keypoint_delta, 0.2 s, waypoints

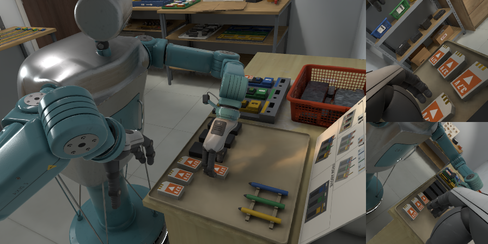R -132 365 389, -1 100 0, 33 0 95, 96, tips 15 -12 123, 21 106 124, 4 106 125. L 42 531 597, 0 100 1, 48 -1 88, 47, tips 15 -16 124, 21 -78 126, 4 -77 125. Base. Camera 1317, -5 54 84, 100 9 0

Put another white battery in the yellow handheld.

R500500500t500500500i500500500 L500511500496500492504500508t501495500i500506500m500505500 B500500500
